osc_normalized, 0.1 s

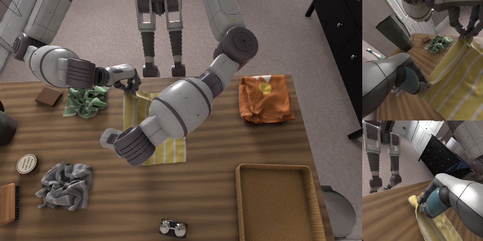R 522 -67 929, -2 3 -100, -60 80 3, 0, tips 19 46 152, 30 59 154, 4 57 152. L 785 -62 929, -2 -2 -100, 33 94 -3, 0, tips 21 -48 154, 30 -63 154, 11 -63 156. Base. Camera 1000 196 1641, -41 -6 -91, -1 100 -6

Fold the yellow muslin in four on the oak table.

[0.001, -0.045, 0.008, -0.004, 0.003, 0.015, 1.00, 0.000, 0.000, 0.000, 0.000, 0.000, 0.000, 0.000, 0.000, 0.000, 0.001, -0.046, 0.007, 0.000, 0.000, 0.000, 1.00, 0.000, 0.000, 0.000, 0.000, 0.000, 0.000, 0.000, 0.000, 0.000, 0.000, 0.000, 0.000]
